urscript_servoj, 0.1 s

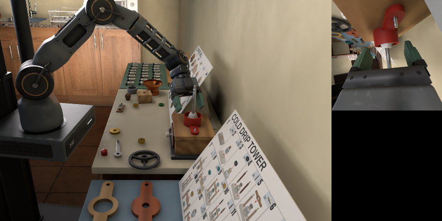R joints -27 39 92 -54 62 -59, 572 107 144, 34 -63 -70, 88 48 0, 80. Torso joints 442. Base. Camera 574 -840 547, -9 91 -41, 99 11 3
servoj([-0.4655, 0.6723, 1.6109, -0.9441, 1.0765, -1.0335])
rq_move(39)
set_torso([0.442])
set_base([0.000, 0.000, 0.0000])

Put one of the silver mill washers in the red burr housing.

servoj([-0.5289, 0.6040, 1.6410, -0.8427, 1.1232, -1.0379])
rq_move(147)
set_base([0.000, 0.000, -0.0001])
